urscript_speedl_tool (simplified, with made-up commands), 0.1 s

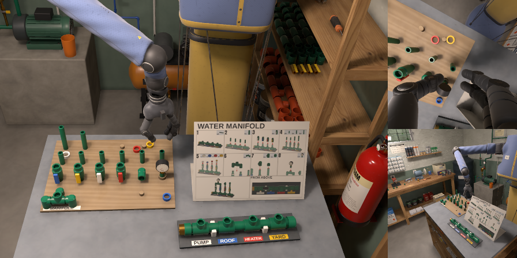R -73 1115 1167, 4 100 2, 91 -5 42, 38, tips 0 -31 176, 15 30 178, -15 30 178. Base. Camera 2092, 3 68 73, 100 -5 0

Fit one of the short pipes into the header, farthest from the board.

speedl(in_tool([0.007, -0.006, 0.081, 0.00, 0.00, 0.00]), a=5)
rq_move(191)
set_thumb([0.000, 0.000, 0.000])
set_index([0.000, 0.000, 0.000])
set_middle([0.000, 0.000, 0.000])
set_base([0.000, 0.000, 0.00])
